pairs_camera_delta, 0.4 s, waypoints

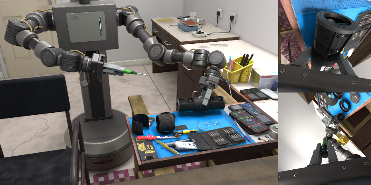R -73 -86 1006, 98 18 8, -16 53 83, 16. L 286 48 1108, -34 94 -8, 0 -9 -100, 69. Camera 611, -3 -89 -46

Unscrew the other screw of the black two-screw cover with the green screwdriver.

R: position x=+0 y=-1 z=+0 rotation rx=-0.1 ry=+0.0 rz=+0.0 grip=-16 | L: position x=+1 y=+4 z=+3 rotation rx=-0.1 ry=+0.0 rz=+0.1 grip=-19
